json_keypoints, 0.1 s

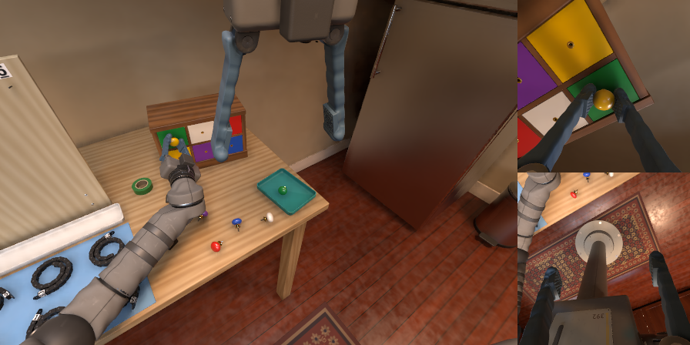R 327 -94 1255, 0 0 -100, 5 -100 0, 124. L 766 99 950, 99 13 0, -10 75 65, 23. Camera 99 -18 1430, 70 -16 -70, -22 -98 0
{"right": {"points": [326.8, -93.9, 1374.8, 323.4, -22.0, 1254.8, 330.1, -165.8, 1254.8]}, "left": {"points": [647.3, 83.1, 949.5, 763.9, 115.4, 964.3, 768.5, 82.8, 935.9]}}

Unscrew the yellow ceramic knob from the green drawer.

{"right": {"points": [327.0, -93.9, 1374.8, 323.6, -22.0, 1254.8, 330.4, -165.8, 1254.7]}, "left": {"points": [648.2, 82.8, 949.3, 764.1, 120.5, 966.1, 770.1, 77.1, 933.7]}}
